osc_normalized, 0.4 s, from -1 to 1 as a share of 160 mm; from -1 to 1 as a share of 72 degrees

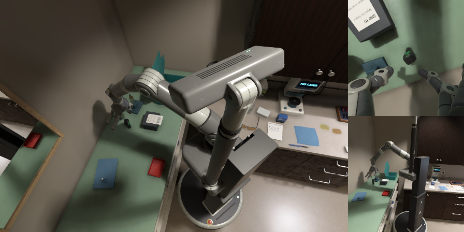R 673 284 1018, 11 3 -99, -22 98 0, 58, tips 0 -42 176, 30 124 157, 0 39 178, -30 122 159. Base. Camera -179 373 2153, 46 -27 -85, -59 -80 -7

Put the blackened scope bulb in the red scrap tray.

[0.382, -0.464, 0.171, 0.068, -0.154, -0.005, 0.25, 0.000, 0.000, 0.000, 0.000, 0.000, 0.000, 0.000, 0.000, 0.000, 0.000, 0.000, 0.000, 0.000, 0.000, 0.000]
